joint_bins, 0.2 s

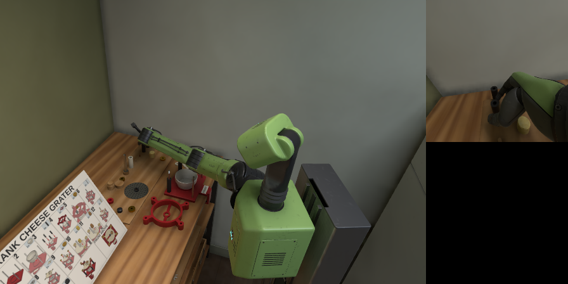R joints 31 57 48 -68 119, 450 -799 936, 48 -42 -77, -66 -75 0, 22, tips 15 21 125, 15 72 125, 7 43 74, -10 40 66. Torso joints 674. Base. Camera 305 544 1849, -13 -82 -56, -99 10 9

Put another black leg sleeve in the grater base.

128 128 128 128 128 36 128 133 128 128 124 128 128 128 128 128 128 128 128 128 128 128
